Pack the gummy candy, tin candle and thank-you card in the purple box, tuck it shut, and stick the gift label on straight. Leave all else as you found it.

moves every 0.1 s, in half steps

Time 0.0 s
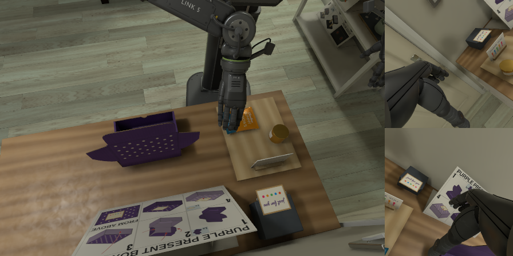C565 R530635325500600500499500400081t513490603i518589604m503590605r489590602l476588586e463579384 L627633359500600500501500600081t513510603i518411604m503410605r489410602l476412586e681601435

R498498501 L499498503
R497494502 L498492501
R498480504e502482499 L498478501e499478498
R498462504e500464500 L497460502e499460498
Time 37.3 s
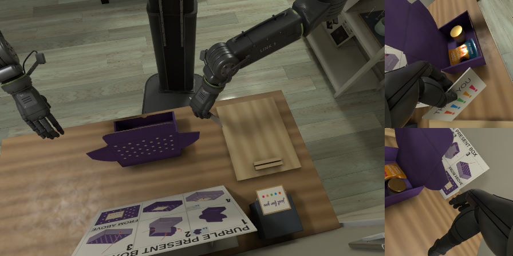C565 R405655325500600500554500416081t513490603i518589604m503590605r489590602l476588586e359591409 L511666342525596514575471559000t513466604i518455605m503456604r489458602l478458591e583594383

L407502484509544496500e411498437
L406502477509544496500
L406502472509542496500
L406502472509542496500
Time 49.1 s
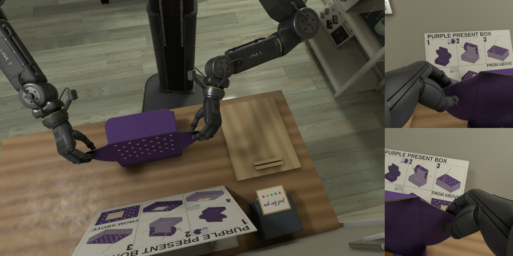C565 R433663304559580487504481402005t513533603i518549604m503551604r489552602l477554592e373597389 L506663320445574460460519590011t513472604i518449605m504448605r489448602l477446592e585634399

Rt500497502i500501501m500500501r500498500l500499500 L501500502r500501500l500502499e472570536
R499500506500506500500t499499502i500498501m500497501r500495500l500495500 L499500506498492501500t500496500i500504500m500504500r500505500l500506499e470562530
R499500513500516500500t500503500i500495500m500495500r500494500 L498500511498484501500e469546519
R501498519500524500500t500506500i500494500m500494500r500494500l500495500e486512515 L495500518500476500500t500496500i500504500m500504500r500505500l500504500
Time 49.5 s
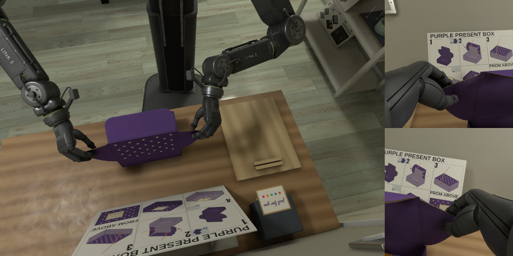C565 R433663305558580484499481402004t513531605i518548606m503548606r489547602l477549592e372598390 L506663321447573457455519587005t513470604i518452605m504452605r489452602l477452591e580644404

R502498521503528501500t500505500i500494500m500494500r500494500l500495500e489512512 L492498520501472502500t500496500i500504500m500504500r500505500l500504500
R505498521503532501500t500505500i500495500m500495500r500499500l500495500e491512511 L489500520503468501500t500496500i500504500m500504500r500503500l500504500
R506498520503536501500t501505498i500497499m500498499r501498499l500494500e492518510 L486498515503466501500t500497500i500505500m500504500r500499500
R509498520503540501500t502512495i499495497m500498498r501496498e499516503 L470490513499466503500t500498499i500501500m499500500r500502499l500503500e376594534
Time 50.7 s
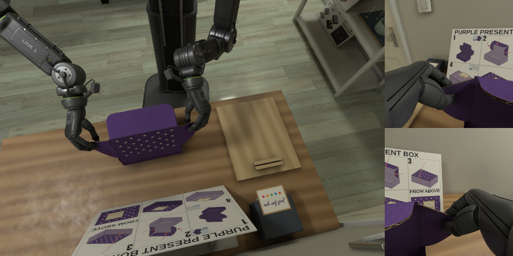C565 R434663310548581466463484409002t512531605i517545606m503547605r489548603l477543592e370603392 L503663325465575443426516566003t511469604i518455605m503453605r489451603l477455591e533671424

R494498492497466499500t500498500i500503500m500502500r500502500l500504500 L511500495496530501500t500502500i500496500m500496500r500498499l500497500
R485498493491472501500t501496500i500504500m500504500r500504500l500505500 L516498499494526495500t500504500i500495500m500495500r500496499l500495500
R474502494480484509500t501491500i500511500m500508500r501507499l500512500 L529500504486514480500t500510500i500489500m500491500r500492499l500490500
R464504493468494517500t501486500i500514500m500512500r501511499l500514500 L540502509482504466500t501514500i500485500m500488500r501490500l499486501
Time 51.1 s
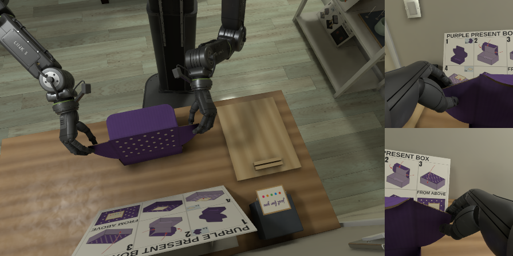C565 R431664308551580468477476406015t513525604i517552606m503554605r489553602l477552592e368603394 L506663325463574444437524574018t512476604i518446605m503445605r489445602l477448592e542671425

R457506491460500520500i500514500m500512500l500516500 L546506510477498460500t501511500m500490500r500491500
R462506487459502521500i500508500r500509500 L539506504477498460500i500493500r500493500l500490500
R475508481459502521500m500503500e506550508 L530508491477496460500
R494510473459502521500 L519510478477496460500
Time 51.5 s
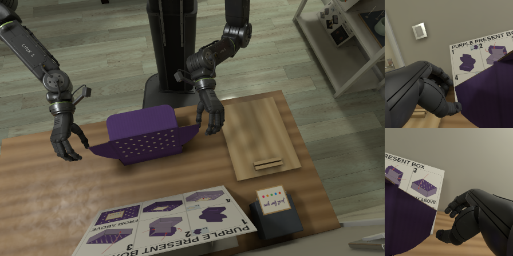C565 R425665304540576449482452414035t513516604i517563606m503563605r489563602l477565592e366612399 L513665324483573434445549568035t512484604i518437605m503437605r489436602l476436592e547671429

R510512464459504521500 L510512464478496457500e502496482
R520512465462504519500 L501512463480496460500e497496475
R524510474465502517500 L495512467482498466500
R522508490475502513500 L489508481486498476500
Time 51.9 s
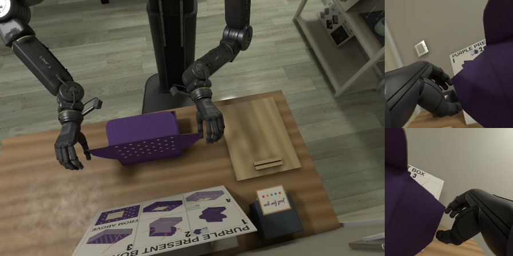C565 R427667298531567432487432427035t513516604i517563606m503563605r489564602l477565592e372620396 L514667317501567425457568560035t512485604i518437605m503437605r489436602l477435592e547670425

R520504508 L483504500491500487500
R519500524494500502500t500496500i500504500m500504500r500503500l500504500 L479500515t500504500i500497500m500496500r500497500l500496500
R520496532497496499500 L473498524499504498500t501504500
R518496536500492500500t501494500r500504500l500504500 L472496526500506500500t501504500i500496500m500496500r500496500l500496500
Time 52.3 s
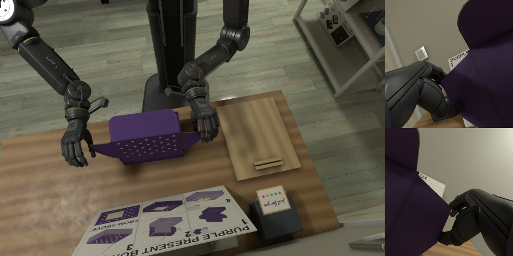C565 R430667301531564430489429430041t512513604i517566606m503566605r489566602l477568592e372623396 L509667319503564424461571558041t512488604i518434605m503434605r489433602l476432592e545671426

R519496538500488500500t501492500i500504500m500504500r500505500l500504500 L472496526500510500500t501505500i500495500m500495500r500496500l500496500
R522494539503484501500t501493500 L468494524504516502500
R528492537506482501500t501494500 L464494522507520503500t500502500r500498500
R535490529511478502500t501494500i500504500m500504500r500503500l500503500 L461492514509524503500t500503500i500497500m500497500r500496500l501497500
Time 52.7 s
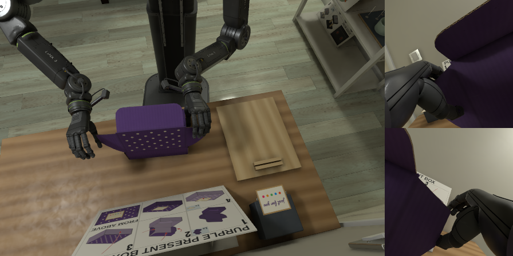C565 R434666308537566434496431428052t512506604i517570606m503570605r489571602l477572592e370622399 L503666323495566425466569564049t513491604i518430605m503430605r489430602l476428592e545671428

R541490521514474503500t501495500r500503500l501501500e495478493 L459492504512526504500t500503500i500497500m500497500l501498500
R546492510516472501500l500502500e503476483 L458492492513526505500
R548492503517472500500t503499500 L457494483515528507500i500498500l501499500
R544494501514478500500t507501501 L463496484513524505500
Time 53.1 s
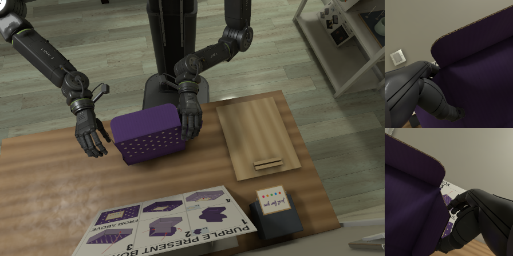C565 R442666310546572448509438422060t511501604i517573606m503573605r489573602l477575592e370618397 L495665322481572433475563574055t513494604i517426605m503427605r489427602l477425592e547670424

R527496501507486500500t505503501 L479496490i501500501l500499500
Rt504503500
Rt503504500 L498496501500502500500
Rt503504500 L499498503
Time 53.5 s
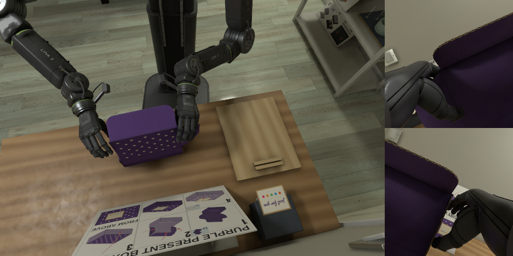C565 R444665310548573451513439422057t513503604i517573606m503573605r489573602l477575592e370617396 L493665321478573436477560576055t513494604i517426606m503427605r489427602l477424592e548669421

Rt503504500 Li501501500
Rt502504500
L504498502501500502500t500497500i501498500m500502500r500502500l500502500
L515496504505496511500t500494500i500497500m500505500r500505500l500505500
Rt501502500 L528496510513494523500t500493500m500507500r500507500l500506500e515498504
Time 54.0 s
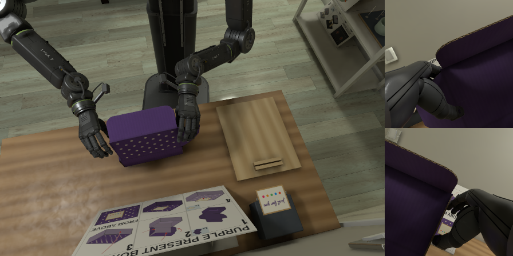C565 R444665310548573451513439422054t514507604i517573606m503573605r489573602l477575592e370617396 L494665321476574437474558577051t513491604i518424606m503430605r489430602l477429592e548669421

L540494512517490532500t500494500i500498500m500510500r500510500l500510500e518498509
L545492516519490535500t500496500i500502500m500500499r500501500l500501500
Rt500500501 L546490517519490535500t499500500i500500499m500501500r500501500l500501500
L542488519519490535500t500497500i500505499m500503500r500503500l500503500
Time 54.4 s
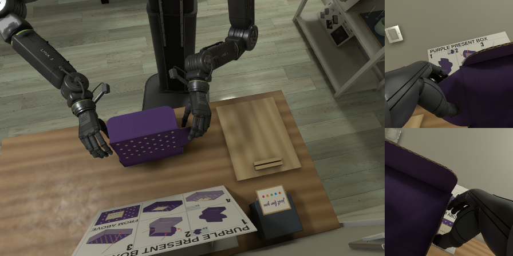C565 R444665310548573451513439422053t513507605i517573606m503573605r489573602l477575592e370617396 L501664324463574444459542581045t513487604i518425605m503434605r489434602l477433592e552669423

L539486522520488537500t500496500i500510500l500504500
Rt500499500 L536486521519488535500i500513500m500504500l500503500
L526490516513492525500i500502500m500501500
L514494510506496513500t500490498i500503499m500504499l500501500
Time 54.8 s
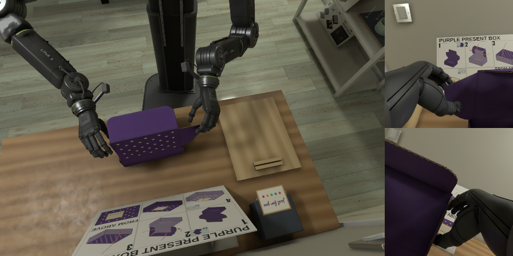C565 R444665310548573451513439422053t513507605i517573606m503573605r489573602l477575592e370617396 L506662327452571449448524582034t513483604i518434605m503439605r489439602l477437592e553669426

Rt500498500 Lt500499500i500504500m500501500
Lt500497500i500505500m500501500
Rt500498499 Lt500504501i500500501m500498501
Lt500501500i499500500m500499500
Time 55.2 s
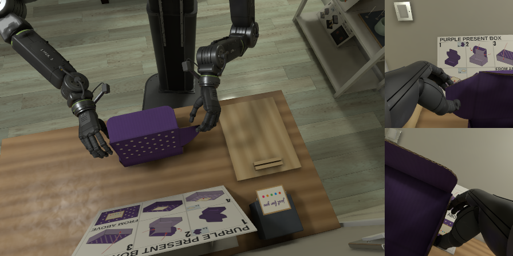C565 R444665310548573451513439422054t512506605i517573606m503573605r489573602l477575592e370617396 L506662327452571449448523582029t513480604i518437605m503440605r489439602l477437592e553669427

Lt500494499i500504500m500501500
Lt500502500i500502500m501500500
Rt501499500 Lt500501500m500501500r500501500
L502500499t500498501i500504500m500505500r500505500l500505500
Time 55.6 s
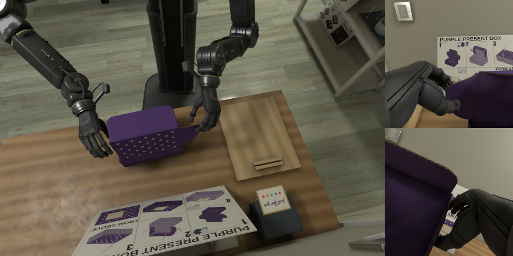C565 R444665310548573451513439422055t512505604i517573606m503573605r489573602l477575592e370617396 L506662327452571449448524582027t513480604i518440605m503440605r489439602l477437592e553669427

Rt502499500 L501504494500502500500t500497500i500505500
L500506493501502502500t500496500i500506500m500505500r500505500
L499506491t500496500i500506500m500505500r500505500l500505500
Rt502499501 L499506491503502501500i500506500m500505500r500505500l500505500
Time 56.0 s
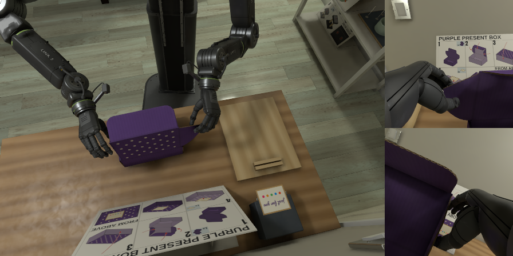C565 R444665310548573451513439422055t512505604i517573606m503573605r489573602l477575592e370617396 L506663326451571450448523583015t513475604i518447606m503447605r489446602l477444592e553669426

L499506491t500497500i500506500m500505500r500505500l500506500
Rt502500501 L498504494t500496500i500506500m500505500r500505500l500506500
Lt500496500i500506500m500505500r500505500l500506500
L498500504501490502500t500496500i500506500m500505500r500505500l500506500
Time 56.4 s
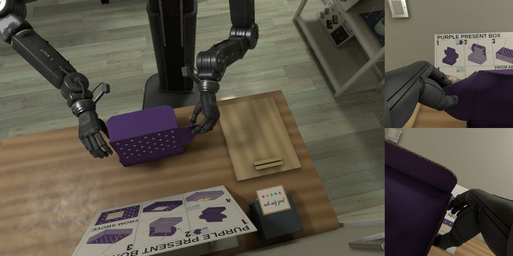C565 R444665310548573451513439422055t513505605i517573606m503573605r489573602l477575592e370617396 L506663324451572451449522583005t513471605i518454606m503453606r489452602l476451592e553669424

Rt501500500 L495500511501476502500t500495500i500505500m500506500r500506500l501506500e457512508
L490500517501464502500t500495500i500504499r500505500e431518513
L486500519501456502500e417516513
L484500519502454503500t500493497i499505498m500502498l500505500
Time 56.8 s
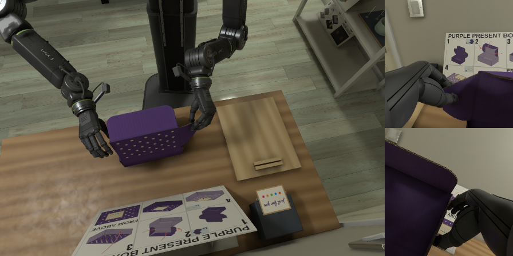C565 R444665310548573451513439422055t513505605i517573606m503573605r489573602l477575592e370617396 L504664326462572442432521570000t513469605i518457606m503457606r489456603l477456592e543671426

Rt501500499 L479500519504454502500t501486494i499508497m500503497r501503499
L476500519504456502500t502482492i499511496m501505497r501504498e417502496
L472498519504456502500t502484493i499510496e407496498
L479496515504472502500t501493498i499505498m500502499r500501499l500499500e432496503
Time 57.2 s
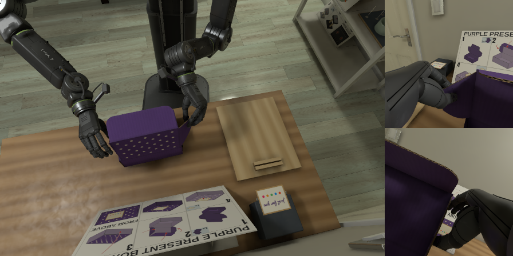C565 R444665310548573451513439422055t513505604i517573606m503573605r489573602l477575592e370618396 L501664329477573436416518551000t513468604i517458605m504458605r489458602l477460592e528672427

L491496508501496502500t500501500i499500500m500499500r500499501e486498500
L505498504499518498500t500501500i500498500m499498500r499497501l500498500e539502497
L514498500496528498500t500501500i501495501m500497501r500496501l500497500
L516498499496530498500t500502500i500496500m499497500r500496500l500497500
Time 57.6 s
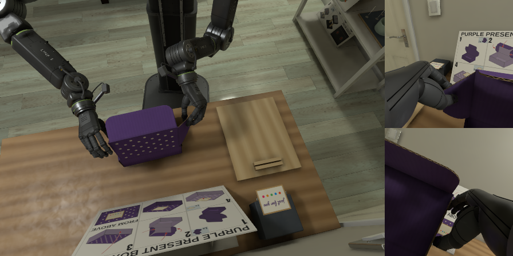C565 R444665310548573451513439422055t513505604i517573606m503573605r489573602l477575592e370617396 L501663329472573438421519558002t513470605i517456606m503455605r489455603l477458592e530672427

Rt501500501 L514498500497530499500t500501500i500497500m500498500r500498500
Rt501501501 L518498502498524489500t500504500i500493499m500495500r500495500l500495500
L525500507497514475500t500509500i500488497m500489500r500488500l500485500
L532502512498506462500t500514500i501480497m500484500r500484500l500483500
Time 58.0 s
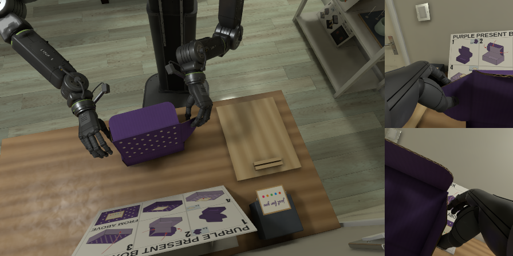C565 R444665310548573451513439422054t513506605i517573606m503573605r489573602l477575592e370617396 L504664330471575440431526567015t512476605i517449604m503447605r489446603l477448592e539672428

L535502512498500458500i501484500m500488500r500488499l500486500e535496495
L535502512498500455500t500506500i500491501m500492500r500493499l501492500
L535502512497500453500i500499501l500494499
L535504512497500453500e509502516
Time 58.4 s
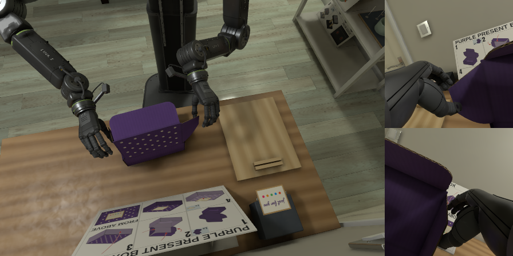C565 R444665310548573451513439422054t513506605i517573606m503573605r489573602l477575592e370618396 L511664332492579440441545567035t512484605i518437605m503437605r489436602l477436592e545671428

Rt501499500 L533504513498498455500e504502519
L525504512498498465500e503502515
L516502509
L508500504500500493500
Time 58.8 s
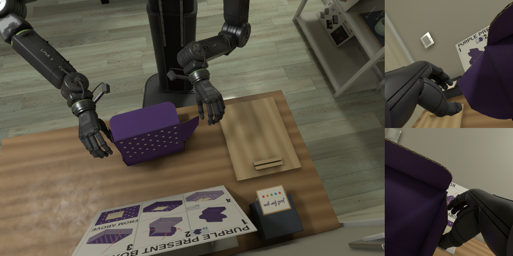C565 R444665310548573451513439422054t513506605i517573606m503573605r489573602l477575592e370618396 L515665333508579439450556566035t512485605i518437605m503436605r489436602l477434591e546672431

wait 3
Rt501499499
hold
hold
Rt500498500
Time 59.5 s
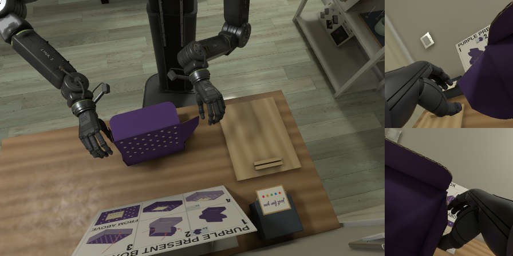C565 R444665310548573451513439422055t513506604i517573606m503573605r489573602l477575592e370618396 L515665333508579439451556566035t512485605i518437605m503436605r489436602l477434591e546672431

hold
hold
hold
L509504484488500496500e498500504
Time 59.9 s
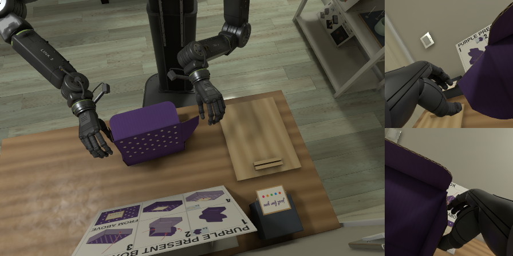C565 R444665310548573451513439422056t512505604i517573606m503573605r489573602l477575592e370618396 L515665333508579439451556566035t512485605i518437605m503436605r489436602l477434591e546672431

Rt501500501 L515510465477502494500e504500502
L512514460471504493500
L503512469474504494500
Rt501500500 L489506484481502496500
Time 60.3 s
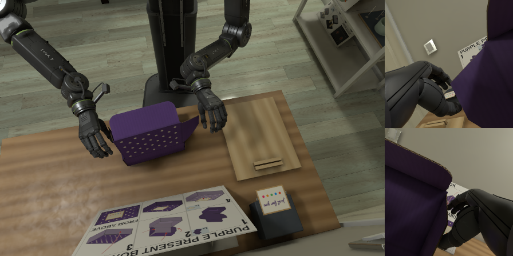C565 R444665310548573451513439422056t513505605i517573606m503573605r489573602l477575592e370618396 L517667326510568427454568557035t512485605i518437605m503436605r489436602l477434591e547671431

Rt501501500 L476502500488502496500t500502500i500497500m500498500r500498500l500498500
R504498502 L466498511493504497500t500504500i500496500m500497500r500497500l500497500
R505498504500498500500 L465498517497506499500
R507498503 L465496519498510501500
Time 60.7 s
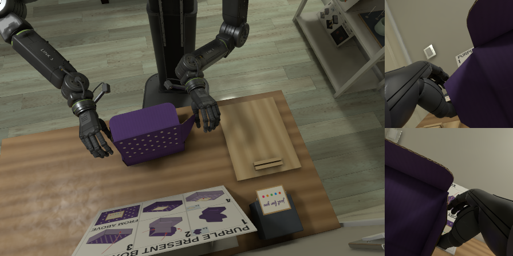C565 R445665310548573451513439422054t513506605i517573606m503573605r489573602l477575592e370618396 L511667328509565424456571556041t511487605i518434605m503434605r489434602l477432591e544672432

R507498503500496500500t500500499 L465496519501512502500t501503500i500498500m501498500r500498500l500498500
R508498502500494500500 L462494516504516502500t502505500i500496500m501496500r500496500l500496500
R509498503500494500500 L460492513508520504500i500498500m500498500r500498500l500498500
R511500505500494500500t501499500 L461492503511524505500t502508499i500495500m500495500r500495500l500495500
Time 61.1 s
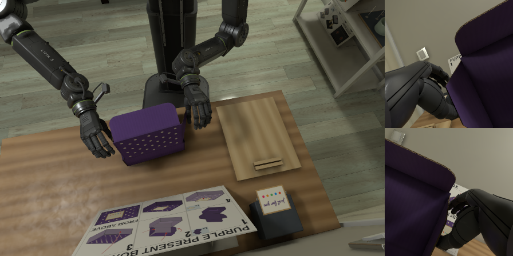C565 R446665310550573453516439422054t512506604i517573606m503573605r489573602l477575592e371618396 L504666330500567426461568562049t512492605i518431605m503431605r489431602l476428591e544672433

R512500507500494500500 L461492493515528507500e514492471
R512500507500492500500 L461492483515528507500t502506499e514490461
R513498505500492500500t502499500 L465494480513526508500t502503500e513490459
L475496485508518504500
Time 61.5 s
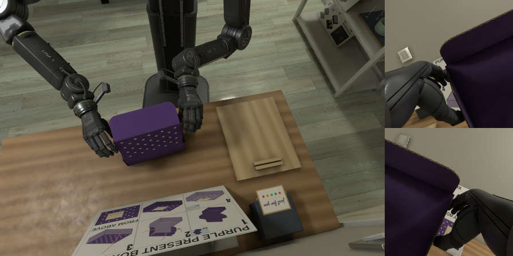C565 R448665311552573455519439423055t512506604i517573606m503573605r489573602l477575592e371619396 L497665327486573433470561573059t512499604i518427605m504427605r489427602l476425591e546671427

L488496493t502499501
Lt502498501
Lt502497501
Rt502499501 Lt502496500
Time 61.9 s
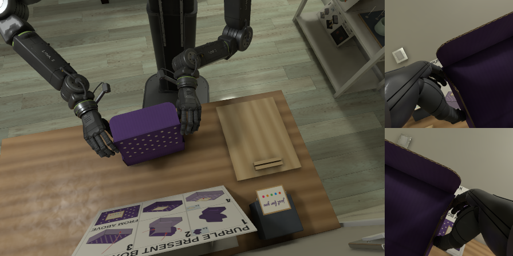C565 R448665311552573456520439423055t512506604i517573606m503573605r489573602l477575592e371619396 L496665326484573434471561574059t513498604i518427605m504427605r489427602l476425591e547670425

Lt501495500i500502500m500501500
Lt500491500i500504500m500502500
Lt500490500i500505500
R502496503i500501500 Lt501493500i500502500
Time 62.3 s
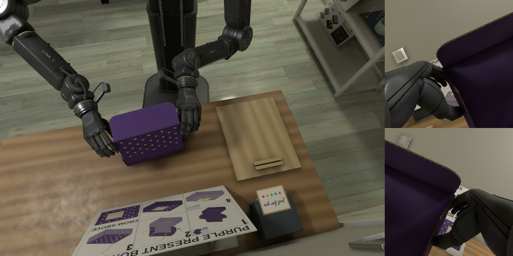C565 R448665311552573456520439423055t513505605i517573606m503573605r489573602l477575592e371619396 L496665326484573434471561574048t512490604i517431605m504429605r489427602l476425591e547670425

Rt500505500i500498500m500499500 Lt501497500
Rt500510500i500496500m500497500 Lt501501500i500498500m500499500
Rt501512500i500494500
Rt501508499i500496500 Lt501502500
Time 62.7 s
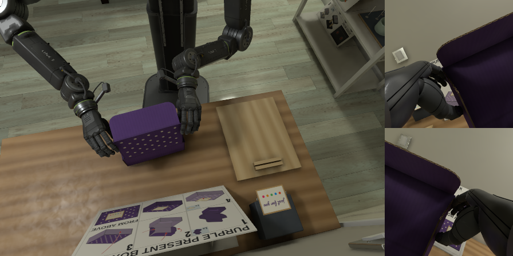C565 R448665311552573456519439423044t512514605i517569606m503570605r489573602l477575592e371619396 L496665326484573434471561574049t512491604i517429605m504428605r489427602l476425591e547670425

Rt501502500i500499500m500501500 Lt501502500i500499500m500499500
R501502509493500497500t501498500i500501500l500501500 L498504508492500498500t501502500i500499500r501499500
R496510519478500493500t501494500i500503500m500503500r500502500 L496510519479500495500t501503500i500497500m500498500r501498500
R493518529468500488500t501491500i500506500m500504500l500502499e499570544 L492518530467500491500t501505500i500496500m500497500r500497500l501499500
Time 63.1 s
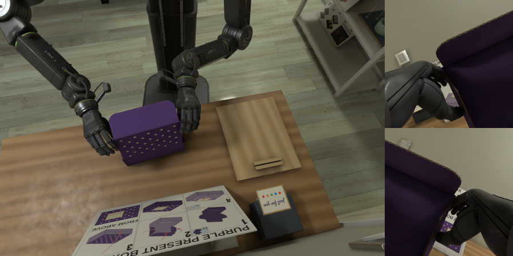C565 R447666313554569451518434427047t512512605i517571606m503572605r489574602l477575592e371622398 L495666328486569429472566570053t511492604i518427605m504427605r490426602l476425591e547671427

R490522536460500488500t501490500m500504500r500503500 L489520534460500488500t501505500m500497500
R490522536459500487500t501491500i500504500 L489522534459500487500t502505500l500498500
R495524535459500487500t502493500r500501500l500503499 L488524532459500487500
R496524537465498488500 L487526533466500489500t502503500
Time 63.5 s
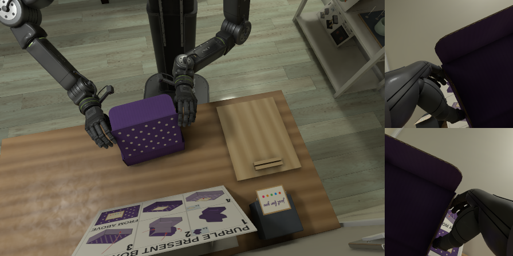C565 R446669318558551436512417445061t512502605i517576606m503575605r489576602l477575592e371632404 L494669333491551414478583551060t512497604i517424605m503424605r489424602l477424591e546672436

R494524541475498493500 L486526539475502493500
R492526544487498502500t502492499i501505500m500505500r500505500l500505498 L488524542490504492500t502507500i500496500m500496500r500496500l500495498
R487526545495496511500t502492499i501506500 L489524544502506489500t502508500i501494501m500495500r500495500l500494498
R488524542500490522500 L492524542513508484500t502507500
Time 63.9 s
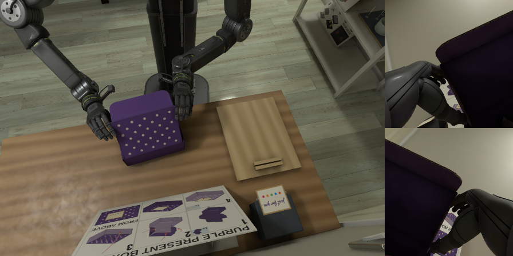C565 R443674325558546433514413452073t513495604i517582605m503580605r489581602l477580590e370634408 L491673340491546412484587547072t513504604i517418605m503421605r489420602l477420590e548672440

R487522538502484530500i502502500 L496522539519514478500t502504500i501497500
R488518532501478533500e478460500 L498520536521520474500i501500500
R491516526499476534500t500506501i502498500m500499500e483440475 L499518530521524471500t500495501i501502501m500501500r500504500l500503501
R496516522499474534500t499512502i502495501m500498500e495416443 L500516524520526472500t499488501i502505501m500502500r500499500l499500500
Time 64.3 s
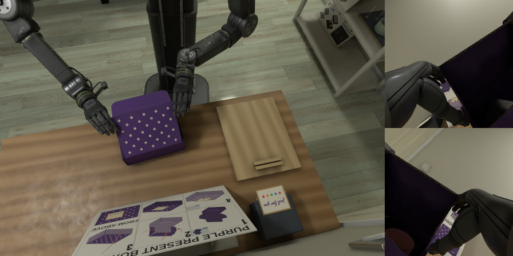C565 R441677330556557440536418455072t514496604i516582605m503580605r489581602l477581589e367628408 L491677346490558419503581558073t514504605i516417605m503420605r489421602l477420590e553671444

R498516518500472532500t499515502i502494501m500497500r500495500l500496501e515394412 L499514520518528473500t499482501i501508501m500505500r500504500l500503501
R490514514500476529500t499500500i502499500m500501500r501500500l500501500e527392411 L501510516514526478500t500484501i501508501m500504500r500498500l500498499
R485506506499484520500r500501500e525422437 L502506511t499506499i500498499m500497500l501499500
Rt500493499 Lm500496500l500498499
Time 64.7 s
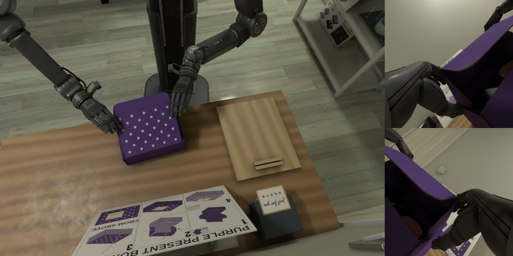C565 R440680332555565447552424461067t512500605i518580605m503580605r490581602l477580590e370611395 L491680348487565426520575563060t513494606i517421606m503422605r489420602l477419589e561668443

Ri500501500 Li501496499m500496500
Lt500505499
Li501500500l500501501
Li500501500
